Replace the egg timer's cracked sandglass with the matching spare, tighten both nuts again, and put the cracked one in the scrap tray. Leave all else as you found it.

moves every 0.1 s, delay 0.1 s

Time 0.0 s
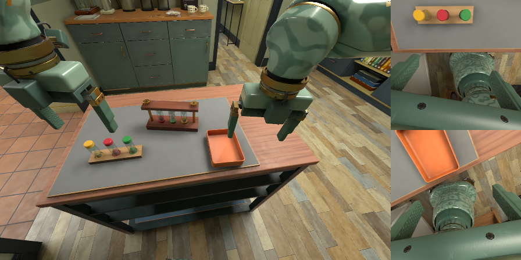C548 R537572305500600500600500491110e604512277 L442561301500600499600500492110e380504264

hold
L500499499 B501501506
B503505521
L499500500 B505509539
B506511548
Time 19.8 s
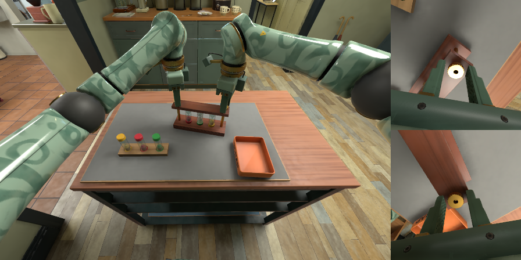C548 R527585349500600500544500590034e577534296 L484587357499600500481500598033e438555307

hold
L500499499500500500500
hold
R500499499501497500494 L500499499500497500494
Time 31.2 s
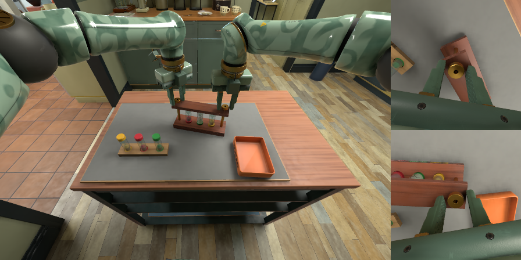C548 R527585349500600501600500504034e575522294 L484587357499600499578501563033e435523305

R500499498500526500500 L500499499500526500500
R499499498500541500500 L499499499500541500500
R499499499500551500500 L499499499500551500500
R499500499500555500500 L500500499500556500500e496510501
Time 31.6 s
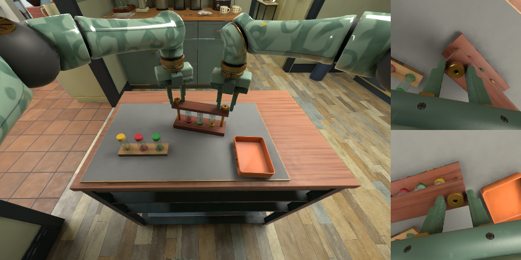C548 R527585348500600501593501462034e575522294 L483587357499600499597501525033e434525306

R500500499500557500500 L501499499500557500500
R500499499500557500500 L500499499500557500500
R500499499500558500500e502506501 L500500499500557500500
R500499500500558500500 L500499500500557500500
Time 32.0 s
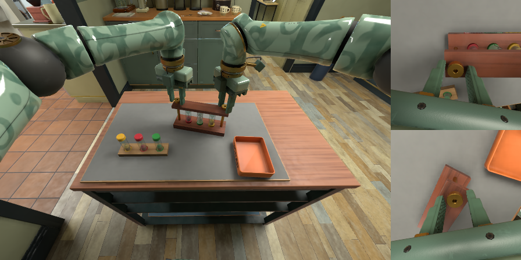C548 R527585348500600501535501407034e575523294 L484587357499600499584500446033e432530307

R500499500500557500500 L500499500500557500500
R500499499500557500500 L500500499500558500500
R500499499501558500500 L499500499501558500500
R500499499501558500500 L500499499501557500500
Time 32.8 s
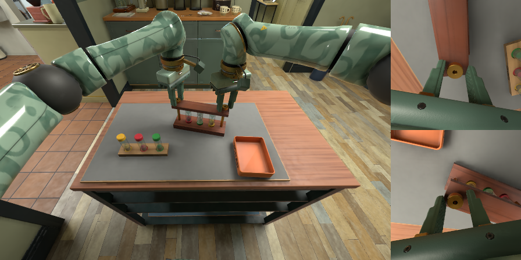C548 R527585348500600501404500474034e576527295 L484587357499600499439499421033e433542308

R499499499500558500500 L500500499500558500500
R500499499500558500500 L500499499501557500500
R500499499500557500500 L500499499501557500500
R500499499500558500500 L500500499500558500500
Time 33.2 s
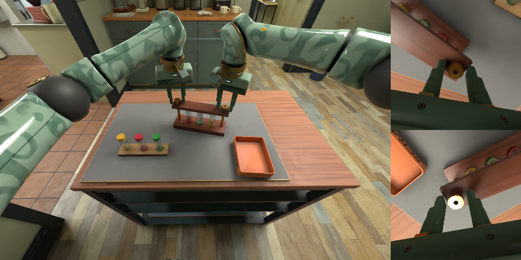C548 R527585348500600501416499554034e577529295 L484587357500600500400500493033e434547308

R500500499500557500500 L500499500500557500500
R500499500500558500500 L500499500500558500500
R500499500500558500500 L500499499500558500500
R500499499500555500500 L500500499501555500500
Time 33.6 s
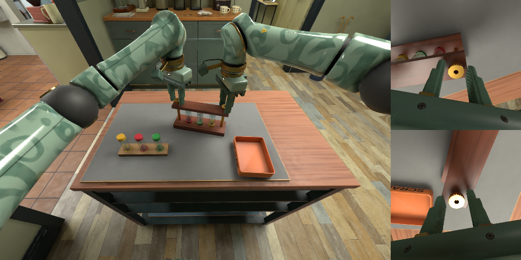C548 R527585348500600501483499599034e577531295 L484587357500600499427500569033e436552307

R500500499500549500500e501509501 L500500499501549500500
R500499499500535500500 L500499499500535500500
R500500499500517500500 L500499499500517501500
hold
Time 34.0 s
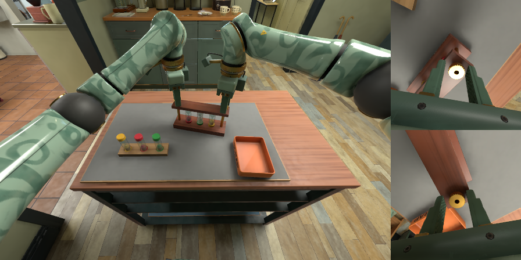C548 R527585348500600501542499591034e577534295 L484587357500600500480500598033e438556307

L500499499500500500500
R500499500500500500482 L500499500500499500483
hold
L501500499500500500500
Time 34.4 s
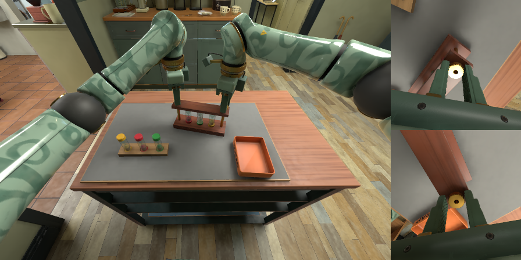C548 R527585348500600501544499590022e577534296 L484587357499600500481500598022e439556307

hold
R500499499500490500500 L500500499500491500500
R500499499500474500500 L500500499500474500500
R500499499500458500500 L500499499500458500500
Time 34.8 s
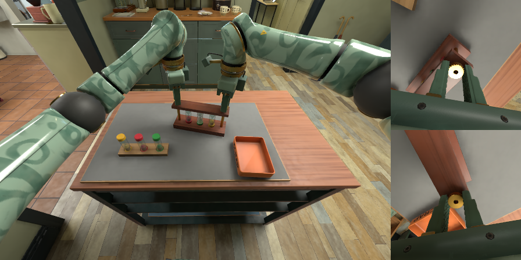C548 R527585348500600500534500594022e577534296 L484587357499600499472500596022e439555307

R500499499500449500500 L500499499500449500500
R500499499500445500500 L500499499500445500500
R500499499500442500500 L500499499500442500500
R500499499500442500500 L500499499500442500500
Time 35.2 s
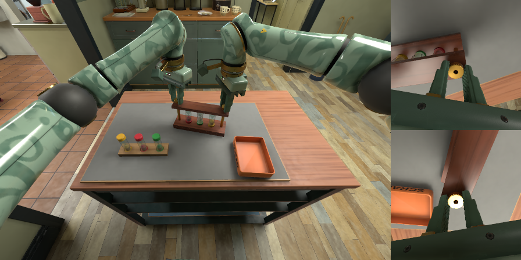C548 R527585348500600500462500592022e577531295 L484587357499600499414500551022e436551307

R500499499500443500500 L500499499500443500500
R500499499500442500500 L500500499500442500500
R500499499500443500500 L500500499500443500500
R500499499500443500500 L500500499500443500500
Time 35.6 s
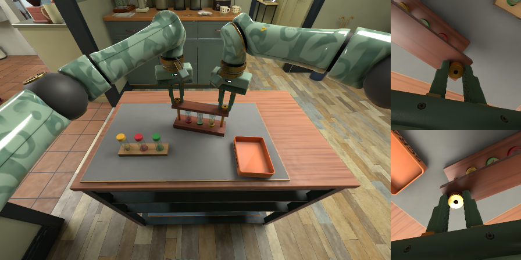C548 R527585348500600501406500534022e577529295 L484587357500600499404500471022e434546308

R500499499500442500500 L500500499500442500500
R500499499500442500500 L500500499500443500500
R499499499500443500500 L500500499500443500500
R499499499500442500500 L500500499500442500500
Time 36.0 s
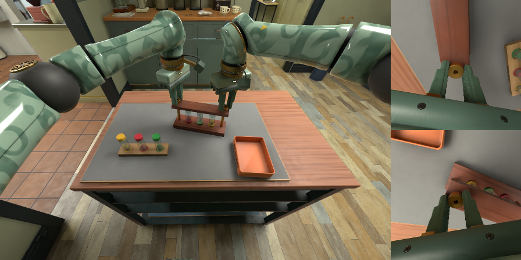C548 R527585348500600501411501454022e576526295 L484587357500600500456499410022e432540308

R499499499500442500500 L499500499500442500500
R499499499500442500500 L499500499500442500500
R499499499500442500500 L500500499500443500500
R499499499500442500500 L500500499500443500500
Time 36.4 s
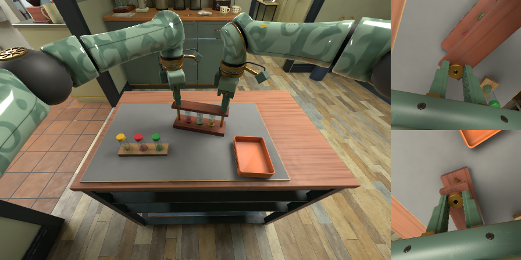C548 R527585348500600501464501407022e576525294 L484587357500600500528500404022e432535307

R499499499500443500500 L500500499500443500500
R499499499500442500500 L500500498500442500500
R499499499500442500500 L500500498500442500500
R499499499500442500500 L500500498499443500500
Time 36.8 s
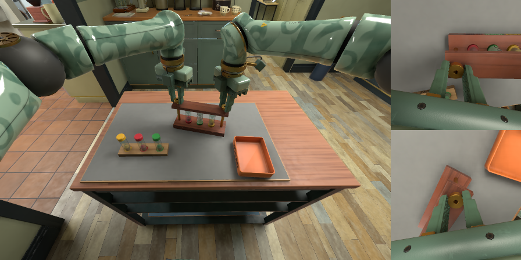C548 R527585348500600501555501416022e576523294 L484587357499600500594500466022e432530307

R499499499499443500500 L500500499499443500500e505485497
R499499499499446500500 L500500499500446500500
R499499499500451500500 L500500498500451500500
R500498499500464500500 L500499498500465500500
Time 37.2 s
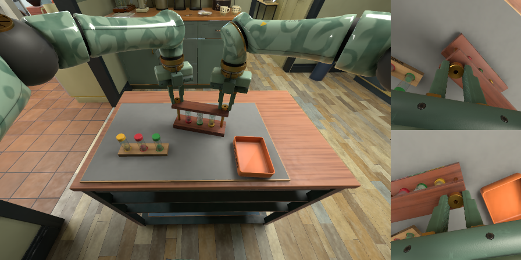C548 R527585348500600501598500480022e575522294 L483587357499600499590501543022e434524306

R500497499500482500500 L500497498500483500500
R500496499
L500496499
L500496499500500500500
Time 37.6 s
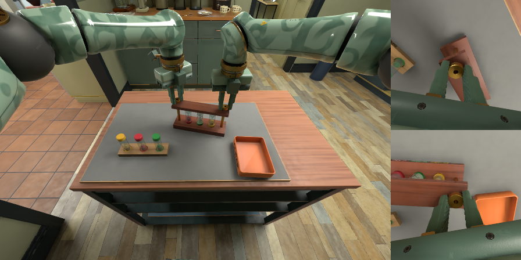C548 R527584348500600501600500505022e575522293 L483586357500600499578501563022e434522305

hold
hold
R500499499 L500500499
R500501499500500500512 L500501499500500500511
hold
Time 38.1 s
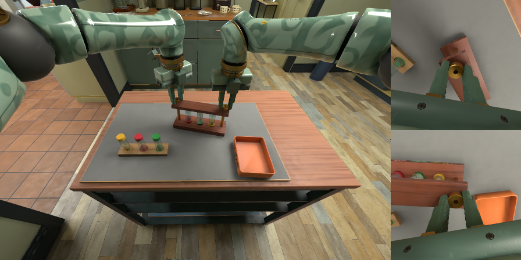C548 R527584348500600501600500504022e575522294 L484586357500600499577501563022e434522305

hold
hold
R500500499500503500500 L500500499500503500500
R500499499500518500500 L500500499500517500500
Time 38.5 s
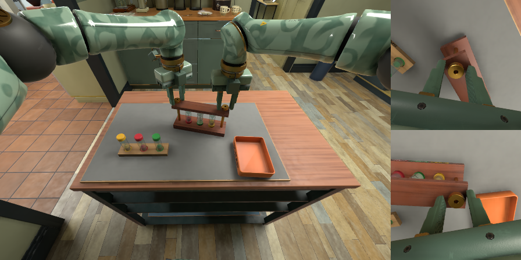C548 R527585348500600501600500504034e575522294 L484587357500600499578501563033e434523305

R499499499500534500500 L500500499500534500500
R499500499500547500500 L499500499500547500500
R500500499500554500500 L499499499501555500500
R500499499501558500500 L500499499501558500500e496510502
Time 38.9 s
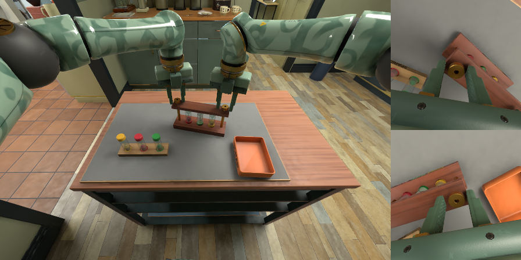C548 R527585348500600501593500463034e575522294 L483587357500600499596501526033e433526306

R500499499501558500500 L500499499500557500500
R500499499500558500500 L500499499500558500500
R500499500500557500500 L500500499500557500500
R500500499500557500500e502507501 L500500499500557501500
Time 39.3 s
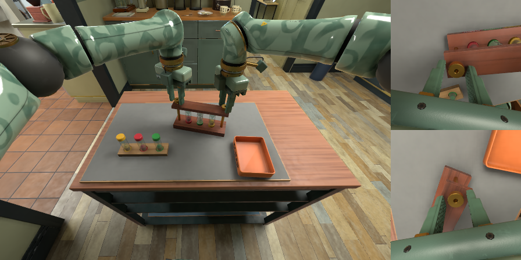C548 R527584348500600501525501403034e576523294 L483586357500600499578500438033e432531307

R500500499500558500500 L500500500500557501500
R501499500500558500500 L501500500500558500500
R500499500500558500500 L500500499500558500500
R499499499500557500500 L499499499501557500500
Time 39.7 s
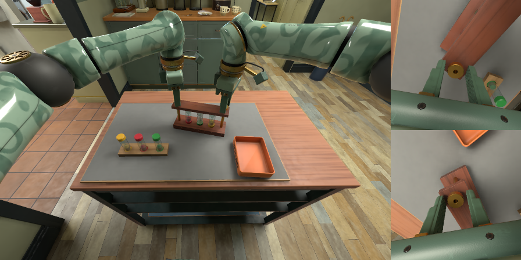C548 R527585348500600501454501411034e576525295 L484587357499600499517499401033e432537307

R500499499501558500500 L500499499501558500500
R500499499501558500500 L500499499500558500500
R500500499500557500500 L501500499500557500500
R500500499500558500500 L500500500500558500500
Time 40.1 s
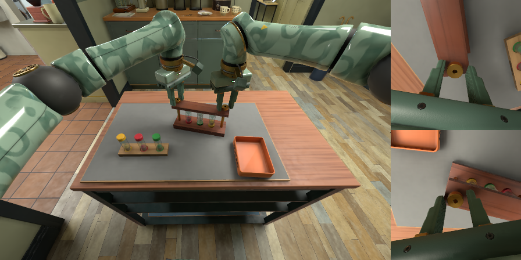C548 R527585348500600501401500484034e577527295 L483587357500600499431499428033e432542308

R500499500500558500500 L500500500500558500500
R500499500500558500500 L500499499501558500500
R500499499500557500500 L501499499501557500500
R500500499500557500500 L500499499500557500500
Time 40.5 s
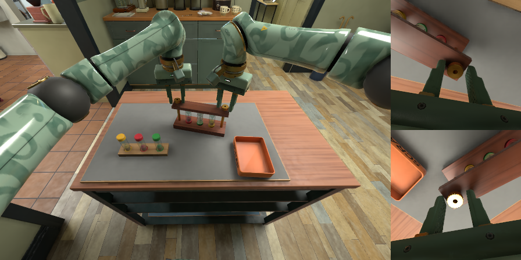C548 R527585348500600501422499562034e577529295 L484587357500600500400500503033e434548307

R500499499500557500500 L500500500500557501500
R500499499500557500500 L500500500501557500500
R500499499500557500500 L500500499500557500500
R500500500500552500500 L499499499500552500500
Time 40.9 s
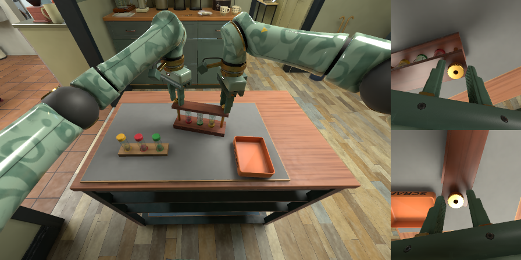C548 R527585348500600501492499600034e577531295 L484587357500600500435500576033e436552307

R500499500500544500500 L500499499500544500500
R500499499500527500500 L501499499501526500500
hold
L500499500500501500500
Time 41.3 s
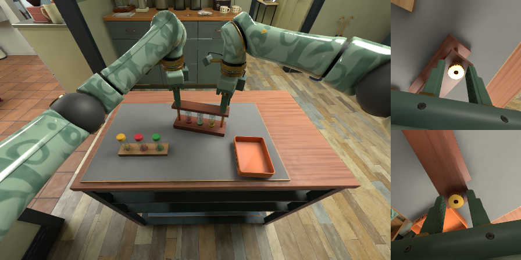C548 R527585348500600501542499591034e577533295 L484587357500600500480500598033e438556307

R500499500500499500482 L499500500500500500483
hold
hold
hold
R500499499500498500500 L500499499500497500500
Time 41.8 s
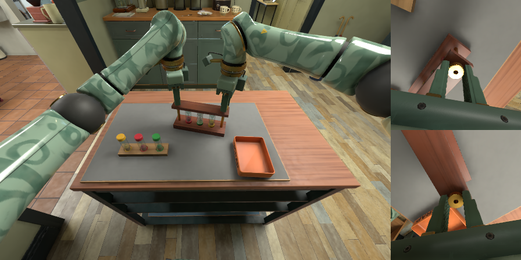C548 R527585348500600500543500590022e577533295 L484587357500600500481500598022e438556307

R500499499501483500500 L500499499500482500500
R500499499501466500500 L500499499500466500500
R499499499500453500500 L500499499500453500500
R500499500500446500500 L500499499500446500500
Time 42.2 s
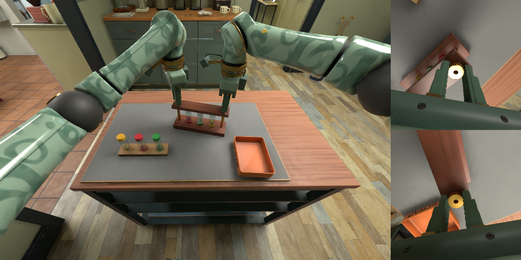C548 R527585348500600501528499596022e577532295 L484587357500600500465500594022e437554307

R500499500500443500500 L500499499500443500500
R500500499500442500500 L499499499500442500500
R500499499501442500500 L500499499500442500500
R499499499501443500500 L500499499500443499500
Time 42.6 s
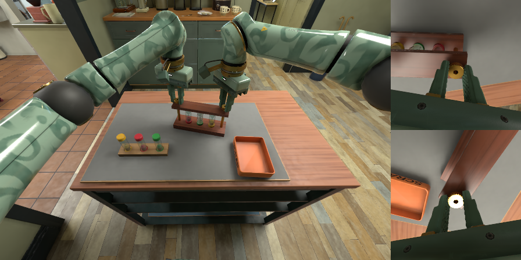C548 R527585348500600500443500582022e577529295 L484587357499600500405499532022e434549307

R500499499500442500500 L500499499500442499500
R500499500500442500500 L500499499500443500500
R500499500500442500500 L499499499499443500500
R499499499500442500500 L499499499500442500500
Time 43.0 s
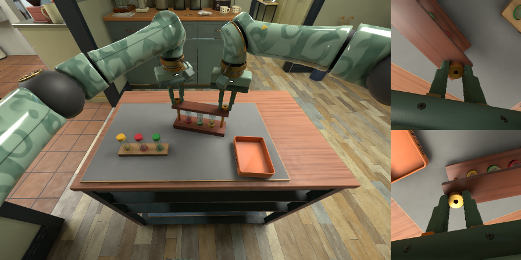C548 R527584348500600501401500515022e577527295 L484587357499600500412500453022e433544308

R499499499500442500500 L499499499500442500500
R499499499500443500500 L500499499500443500500
R500499500500443500500 L500499499500442499500
R499499499500442501500 L500499499500442500500
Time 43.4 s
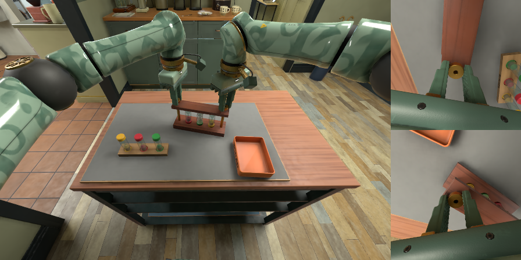C548 R527584348500600501423501436022e576525294 L484587357499600500476500403022e432538307

R499499499500442501500 L500499499500443500500
R500499499500442500500 L500499499500443500500
R499499499500442500500 L499499499500442499500
R499499499500442500500 L500499499500442499500
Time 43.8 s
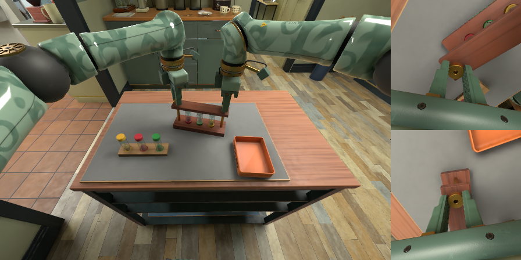C548 R527584348500600501495501400022e575524294 L483587357499600500555500417022e432533307

R499499499500443500500 L500499499500443500500
R500499499500442500500 L500499499500443500500
R500499499500442500500 L500499499500442499500
R500499499500443500500 L500499499500443499500
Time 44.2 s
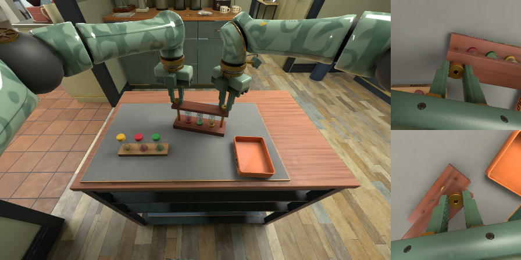C548 R527584348500600501562501422022e575522294 L483587357499600500597501475022e433528306

R500499499500448500500 L500499499500448500500e504486497
R500499499500456500500 L500499499500456500500
R500497499500473500500 L500497499500473500500
R500496499 L500496499
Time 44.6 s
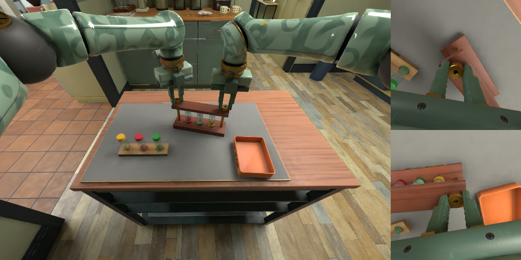C548 R527584348500600501600500495022e575522294 L483587357499600499583501556022e434523305

R500496499
L500498499
hold
hold
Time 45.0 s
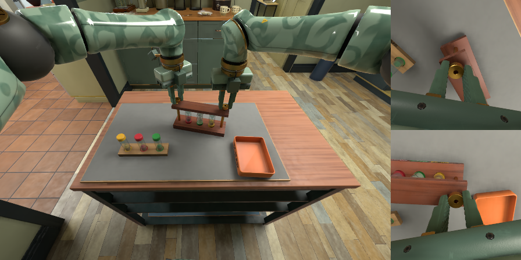C548 R527583348500600501600500504022e575521293 L484586357499600499577501563022e434522305

R499492498 L499491498
R499486495 L496485497
R496482483 L484482490
R493484470 L471485483
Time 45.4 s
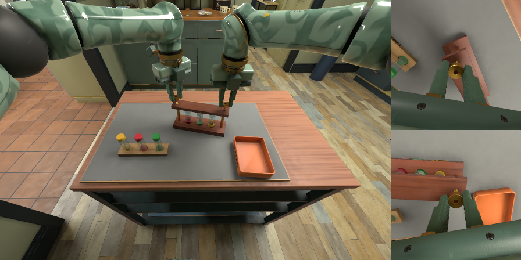C548 R526580347500600501600500504022e575519293 L482582356500600500578501563022e433520304

R491493461 L461493478
R491505459e516500496 L459505477
R492524465e514512500 L465523480
R494538475e510522504 L474537485
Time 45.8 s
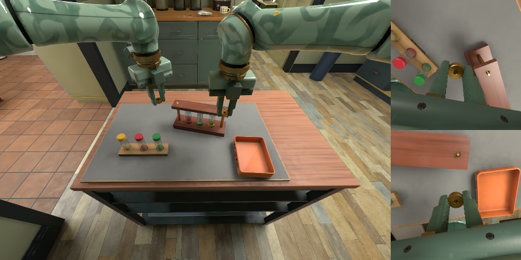C548 R523579332500600502600500504022e582516290 L467582348500600500578500563022e416517300

R496547483e505525506 L482548490
R497549489 L489551494
R498549493 L494551496e498524505
R499545496 L497547498
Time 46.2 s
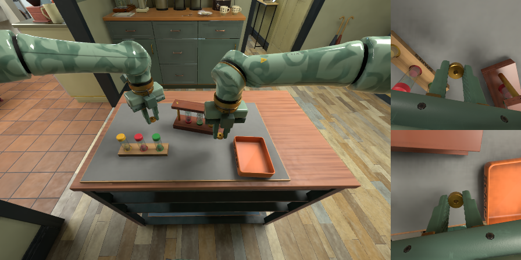C548 R521599325500600501600500504022e584525292 L460602344499600499578501563022e408525299

R500533498 L499534499
R500520499500500500517 L499521499500500500516
R500508499 L500509499
R500502499
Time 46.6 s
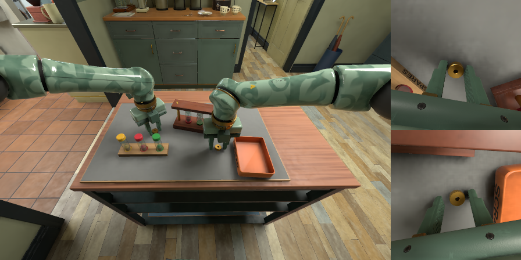C548 R521612325500600501600500504039e583534294 L460615344499600499578501563038e408533301

hold
R500498500 L500497500
R500490500 L500491500
R500480500 L500482499
